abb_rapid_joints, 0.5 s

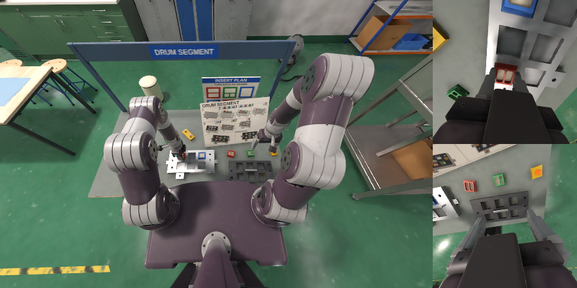R joints 12 20 18 123 0 18 -12, 353 -251 231, 0 0 -100, 0 -100 0, 94. L joints 4 41 49 82 0 8 -94, 395 214 48, 0 0 -100, -100 0 0, 39. Torso joints 886. Base. Camera 9 -2 884, 48 -1 -88, -2 -100 0
T_ROB_R: MoveAbsJ [12.1,20.1,18.3,123.4,0.3,18.3,-12.4], vmax, fine, tool0;
T_ROB_R: g_MoveTo 94.0;
T_ROB_L: MoveAbsJ [4.3,40.8,49.1,82.2,-0.2,7.8,-94.2], vmax, fine, tool0;
T_ROB_L: g_MoveTo 39.1;
Set_torso [886.2];
Set_base [0.0,0.0,0.0];

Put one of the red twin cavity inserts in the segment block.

T_ROB_R: MoveAbsJ [12.1,20.2,18.2,123.4,0.3,18.4,-12.4], vmax, fine, tool0;
T_ROB_L: MoveAbsJ [4.3,41.1,49.1,81.9,-0.1,7.8,-94.3], vmax, fine, tool0;
T_ROB_L: g_MoveTo 29.1;
Set_base [-0.1,-0.1,0.0];
